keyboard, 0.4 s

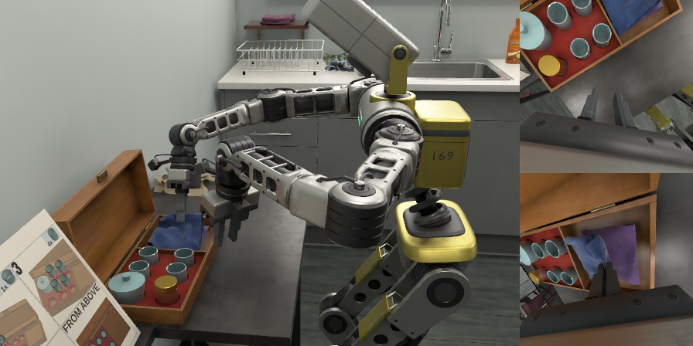R -214 605 1184, -6 91 -40, 11 40 91, 3. L -85 540 960, -16 96 21, 79 0 61, 26. Base. Camera 1452, -1 38 92, 100 3 0

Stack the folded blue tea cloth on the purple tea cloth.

R> d2 f12 w12 k1 x3
